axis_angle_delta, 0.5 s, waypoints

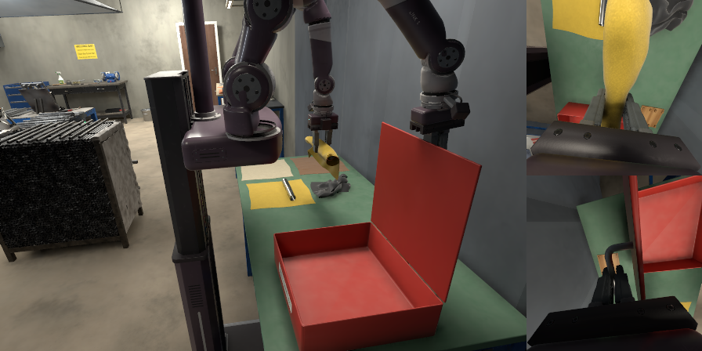R 470 -283 377, 13 1 -99, -99 0 -13, 10. L 331 113 286, -1 0 -100, 100 -2 -1, 33. Base. Camera 3 -874 631, 10 91 -40, 99 -13 -4

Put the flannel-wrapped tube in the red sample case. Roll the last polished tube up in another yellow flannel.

right position: 3.9 0.1 -1.0; rotation: 0.11 0.95 0.29 1.9; gripper: 0.0
left position: 0.0 0.0 0.1; gripper: 2.3
base: 0.0 0.0 0.0
